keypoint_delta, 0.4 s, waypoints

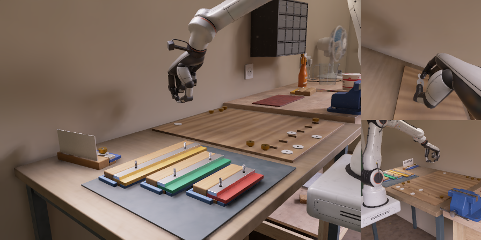R -5 199 1084, 0 100 0, -47 0 88, 11, tips 25 44 155, 25 87 157, 9 64 89, -14 60 79, -31 60 72. Camera 317, -1 24 97, 100 4 0

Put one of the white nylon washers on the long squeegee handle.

R504492344495501509505501490t501506498i501494497m500500500r500500500l501500500
